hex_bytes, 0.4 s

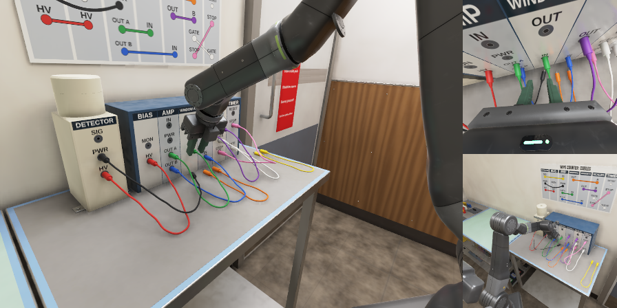R -95 238 644, -32 87 38, 77 0 64, 28. Base. Camera 345, 1 36 93, 100 -3 0

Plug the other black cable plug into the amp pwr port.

7D18478477FE7FE809BE7800800800
